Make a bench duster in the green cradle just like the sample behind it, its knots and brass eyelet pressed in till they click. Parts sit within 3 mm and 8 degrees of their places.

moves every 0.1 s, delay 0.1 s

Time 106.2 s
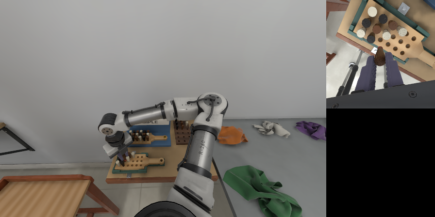C537 R447630320500600500569500573017e535554323

R500531500
R500526500e499510504
R501519500
R500514500
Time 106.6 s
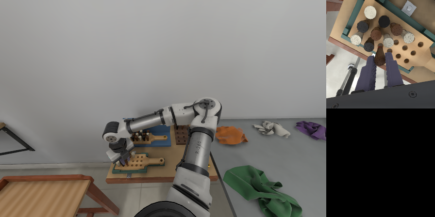C537 R447640320500600500568500573017e534560325

R500512500
R500511501
R500509500
R500510500
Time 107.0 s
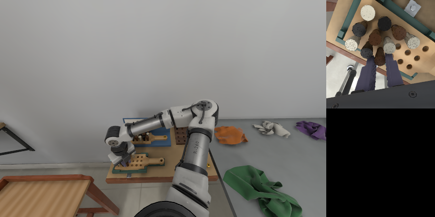C537 R447646320500600500568500573017e533562326

hold
hold
R501505500
R501501500500500500510
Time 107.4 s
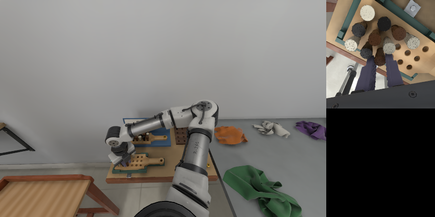C537 R447646321500600500569500573017e533563326

R501500500500500500507
hold
hold
R500500500
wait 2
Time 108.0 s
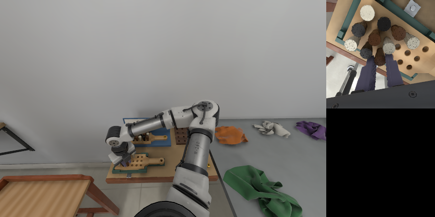C537 R447646320500600500569500573017e534562326

hold
R500498500
R500487500
R500475500e503483495
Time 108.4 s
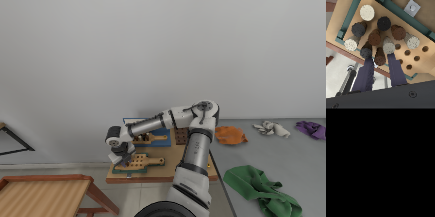C537 R447646320500600500569500573024e534562326

R501472500
R504476503500500500504
R518487512
R533496521499500499500
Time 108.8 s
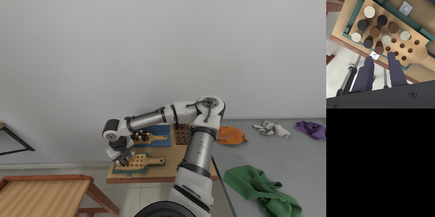C537 R448636321500600501569500573024e536556323

R541501527499499499500e536500478
R543501530500497500500
R543501531500496500500
R542501532500495500500
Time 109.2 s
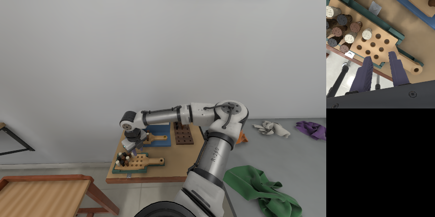C537 R464635332500600500567500574028e550557314

R541501533500495499500e522503481
R541501534500496499500e517502484
R540501535500496500500e513504487
R539501536500495500500e510504490
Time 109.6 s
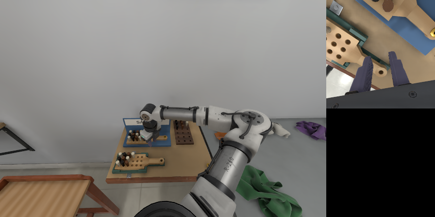C537 R481635346500600500562500579028e560559306

R538501537500495499500
R537501537500496499500
R535501537501496500500
R535500539501496500500e500507502
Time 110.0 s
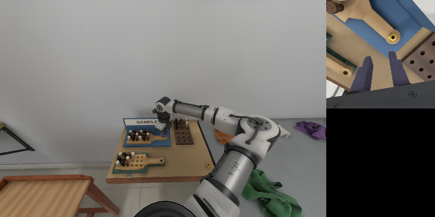C537 R498636363500600499556501583028e564562303

R534500540500496500500e496505506
R533501540500496500500e493505509
R532503540501496500500
R530506538501497499500
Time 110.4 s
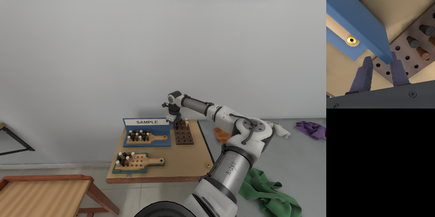C537 R513636380499600499551501586028e562565305

R519516526500498499500
R508523512
R502517504
R500506501501500500500
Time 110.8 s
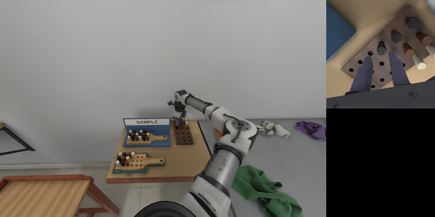C537 R522642391500600499548501588028e559572310

hold
R500500500
hold
R500505500
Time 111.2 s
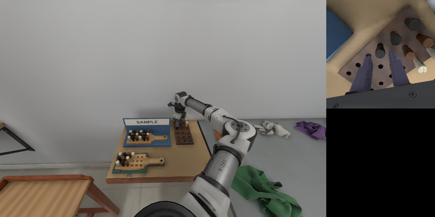C537 R522644391500600500548500588028e559573310

R500510500e499501501
R500513500
R500512501
R499509500
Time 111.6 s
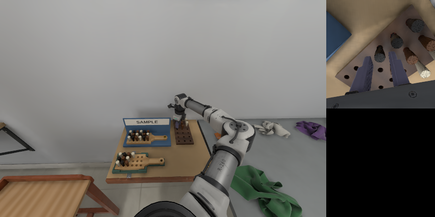C537 R522647391500600500548500588028e559573310

R500504500
hold
R500501500500500500472
hold
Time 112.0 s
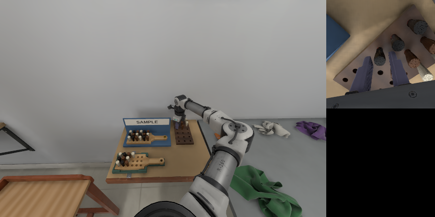C537 R522650392500600500548500588028e559575311

hold
hold
hold
hold
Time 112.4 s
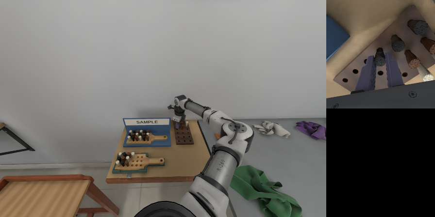C537 R522650392500600500548500588017e558575311

R500497500
R500483500
R500466499
R498454496500501500500e501474496
R494451492500502500500e501470494
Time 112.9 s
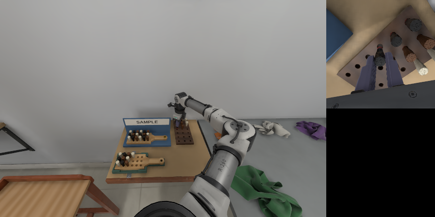C537 R522643391500600500548500588017e559572310

R485459482500504500500
R476472470500505500500
R470486462500504500500
R468495459499504500500e508488487
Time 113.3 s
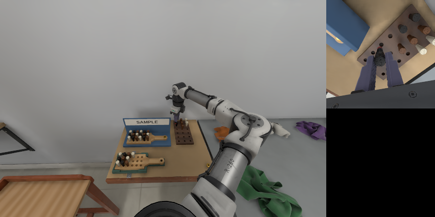C537 R516625384500600501552499585017e561561306

R466500459499504500500e504488491
R464501460499504501500e502491494
R463501460499504501500e500493497
R462501461500504500500e497493501
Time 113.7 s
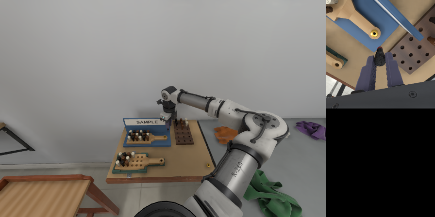C537 R501624366500600500557500582017e563556301

R460501462500504500500e493493505
R459501464500504501500e490493508
R459500465500504501500e486492511
R458500466500504501500e482492515
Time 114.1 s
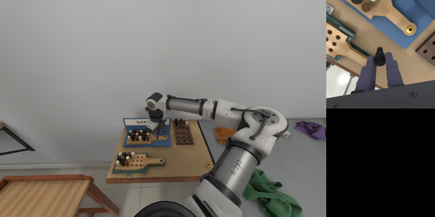C537 R485624349500600501562499578017e561552303

R456501467499504500500e478496520
R455501469499504500500e477510526
R455500471500503501500e473512527
R458501474500502501500e470504524
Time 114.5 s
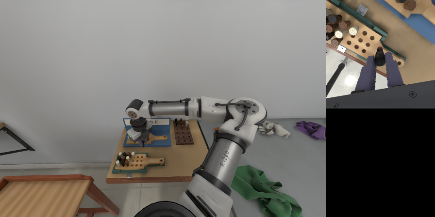C537 R466624335501600500567500574017e552552311

R471510482e475501517
R485517491500501500500e486506511
R494513498e495506506
hold
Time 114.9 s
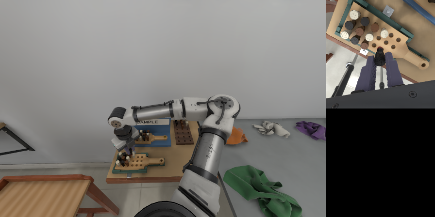C537 R453628327500600500569500573017e542554319

hold
hold
R500515500
R500530501
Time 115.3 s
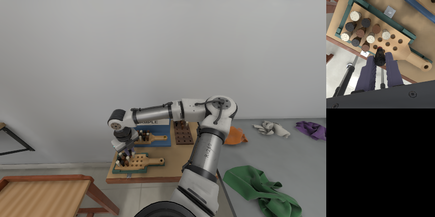C537 R453630327500600500569500572017e541554320

R500532501
R500526501e498511504
R500519500e498507503
R500514500e500505502
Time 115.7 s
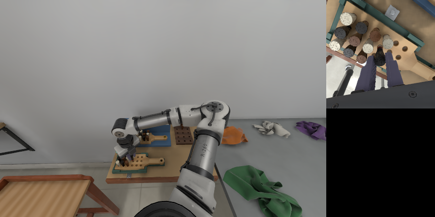C537 R453641327500600500569500573017e540561322

R500512500
R500511500
R500509500
R500509500
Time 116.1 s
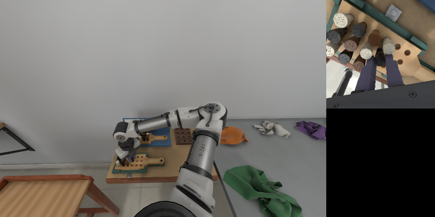C537 R452646327500600500569500573017e539563323

R500510500
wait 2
R501505500
R501500500499500500510
R501499500499500500507
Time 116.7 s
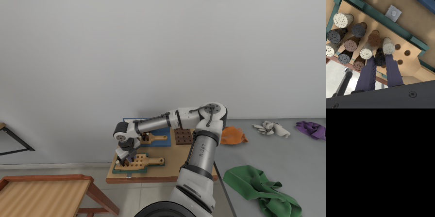C537 R453646327500600500569500572017e539563323

hold
hold
R500498500
R500487500
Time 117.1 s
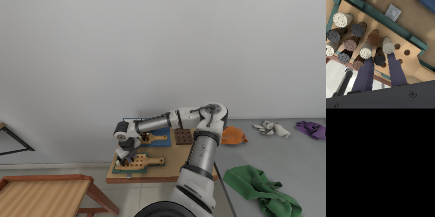C537 R453646327500600500569500573024e540563323

R500475500
R501472500e503482494
R502473501
R502466503
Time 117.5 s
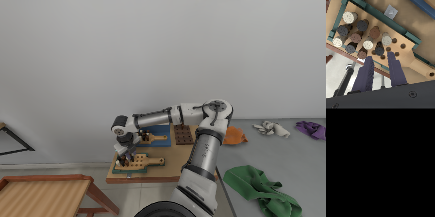C537 R453638327500600500569500572024e541559321

R503458504
R510455510500501500500e510480486
R518458517500502500504e514483483
R526469527500503500500e518491483
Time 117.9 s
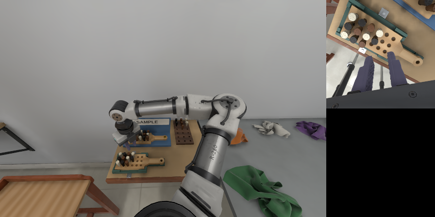C537 R455621329500600500569500572024e544551317

R532481534500504500500e519499485
R536491537500504499500e518503487
R537497538500503499500e515505489
R537500539500503500500e513507491
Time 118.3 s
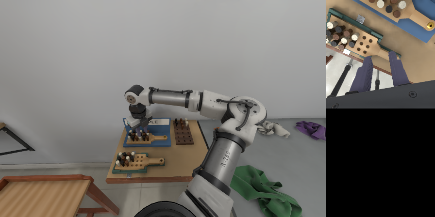C537 R470611345500600500573500568028e552549310

R537500538500504500500e511507493
R537500538500504500500e508506495
R536500538500503500500e505506498
R537500538500503499500e503507500
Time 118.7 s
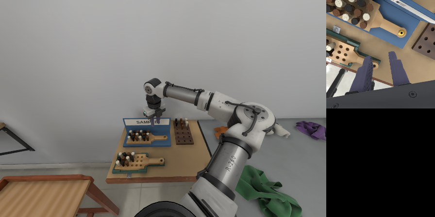C537 R486611362499600500577501564028e557553307

R536500538501503499500e500506502
R536500538501503500500e498505504
R536500539500503500500e496505506
R536503538500504500500e494506508
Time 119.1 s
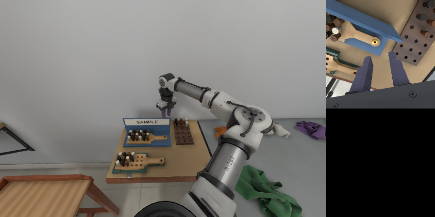C537 R500611377500600500579501561028e557555307

R535507537501504499500
R531516534501504499500
R527525530501504500500
R520533523501504500500
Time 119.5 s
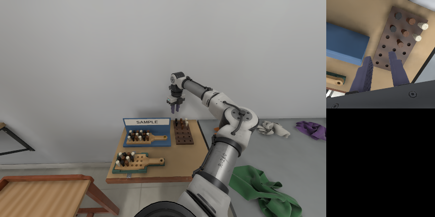C537 R516616394500600499583501556028e554560312

R513538515501503500500e496517508
R506542508500502499500
R503542504
R501538502501501500500
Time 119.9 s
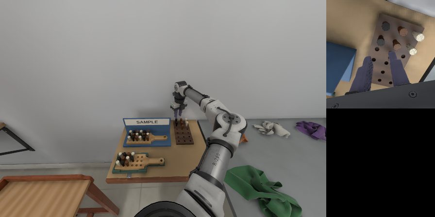C537 R521633400500600499585500553028e552568315

R500532501
R500518500
R499506500
hold
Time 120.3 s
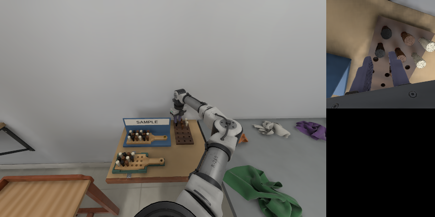C537 R521644400500600500585500552028e553576316

hold
R500505500
R500511501e499501500
R500514501
R500512500
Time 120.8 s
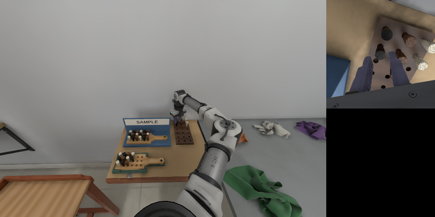C537 R521646400500600500585500552028e552576316

R500508500
R500504500
R500502500
hold
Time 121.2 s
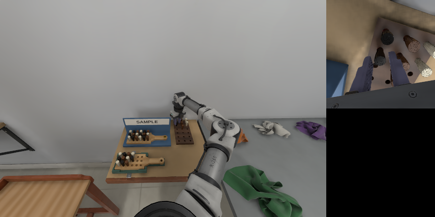C537 R521649400500600500585500552028e552578316

R500500500500500500472
R500500500
hold
hold
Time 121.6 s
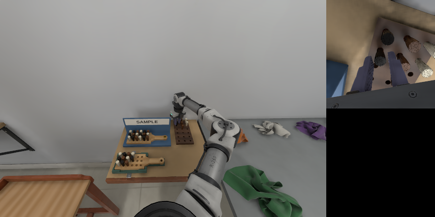C537 R521650400500600500585500552019e552578316

hold
hold
R500497500
R500483500
R500467500
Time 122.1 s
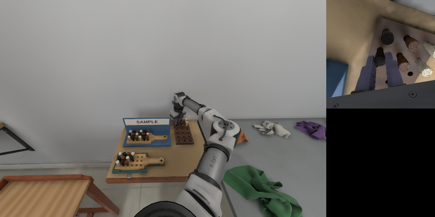C537 R521649400500600500585500552017e552578316

R500454499500499500500e500476499
R499449497e500471497
R496448492500498500500
R493451485500496500500
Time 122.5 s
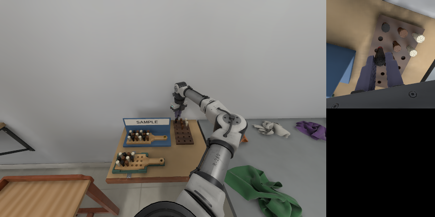C537 R521629399500600501585500553017e553569315

R489462473500496500500
R484475462499496500500e517481479
R480488455499496500500e519485476
R477497453499496500500e518490477
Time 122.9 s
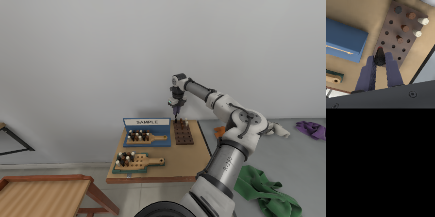C537 R516614386500600501581499558017e558559308

R474501453499496501500e515494481
R471501455499496501500e511495485
R468501457499496500500e505494491
R464501459499496500500
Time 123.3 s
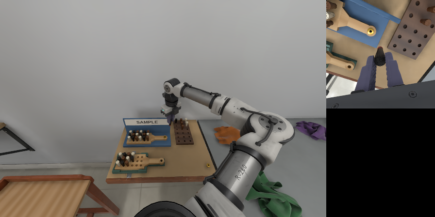C537 R506614369500600501578500562017e564556300

R462501462500496500500
R460501464500496501500
R457501466499497501500e488493511
R455501469499497501500e483491515
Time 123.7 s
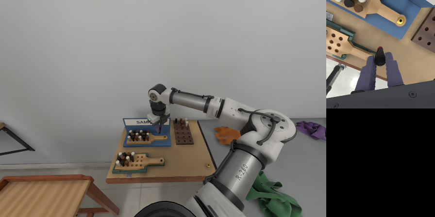C537 R488614350500600501574499567017e564554300

R454500471500496500500e479492519
R453501473500496500500e476494522
R456506477500497501500e474497523
R463512482500497501500e476501521
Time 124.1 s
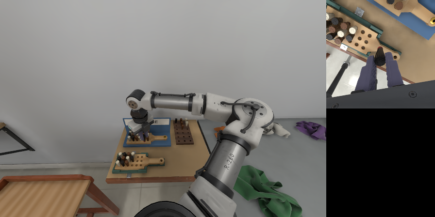C537 R468614337500600500570499571017e555550308

R475520488e482506517
R487526494e489510512
R495527498
R499525500
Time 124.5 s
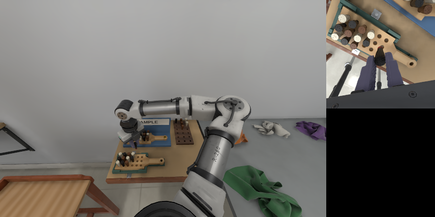C537 R459624333500600500569500572017e547552315

R500515500
R500505500
hold
hold
R500516501
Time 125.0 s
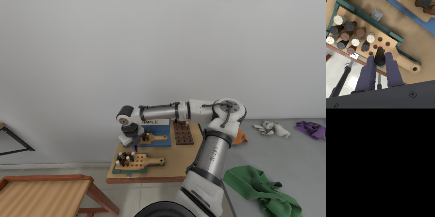C537 R459629333500600500569500573017e546555317

R500530501e496513506
R499532501e496513506
R500526500
R500519500
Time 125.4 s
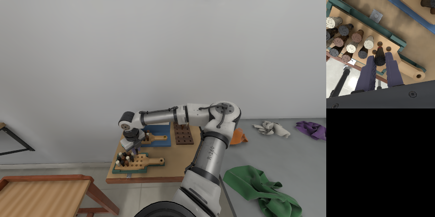C537 R458639333500600500569500572017e545560319

R500514500
R500512500
R500511500
R500509500
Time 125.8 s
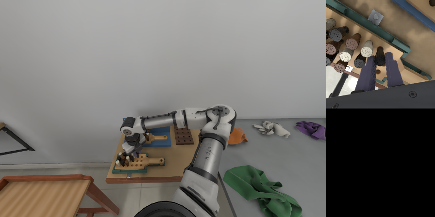C537 R458646333500600500569500573017e545564320

R500510500
hold
hold
R501505500
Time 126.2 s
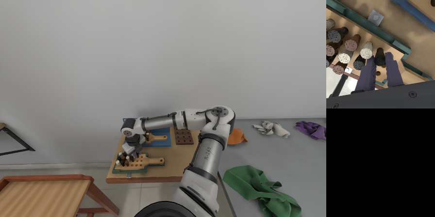C537 R458647333499600501569500573017e545565321

R501501500499500499510
R501501500499500499506
hold
R500499499
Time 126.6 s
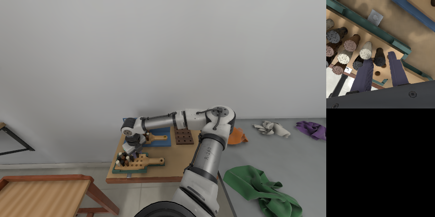C537 R459647333500600500569500572027e545565320

R500497499e498494500
R500487500
R500475500
R501472501
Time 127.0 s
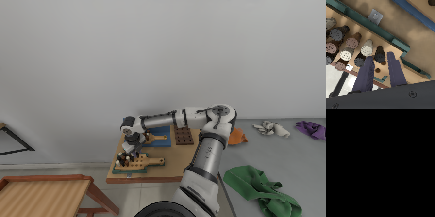C537 R459643333500600500569500573023e545563320

R505476504500500500505
R517486514e514492488
R531496525e520497484
R540501531e523503482
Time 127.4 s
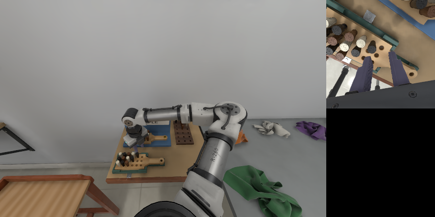C537 R462635335500600500569500573028e548558316

R542501533e523506482
R543501534e518504484
R543501534e515504486
R543501534500502500500e513505488
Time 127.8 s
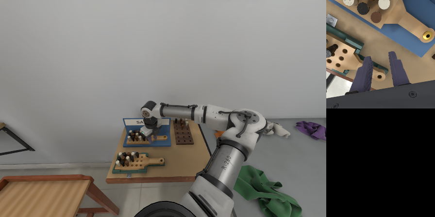C537 R479635350500600500569501573028e558560308

R542501534500504500500e510506491
R542501534500505499500e508505493
R542501533501506499500e505503495
R542501533501506500500e504503496
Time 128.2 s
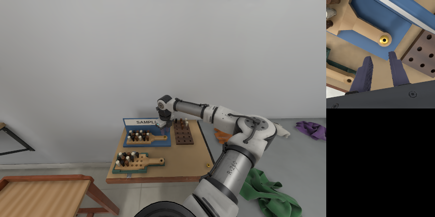C537 R500636367500600499573501568028e563562304

R542500534500506500500
R542501534500506500500
R542501534501506500500
R542501534501506499500e494506508
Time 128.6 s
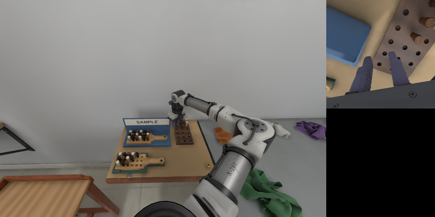C537 R518636381499600500579501561028e563565304

R541501534500506499500e490504511
R541502533500506500500
R538506531501506500500
R526516522
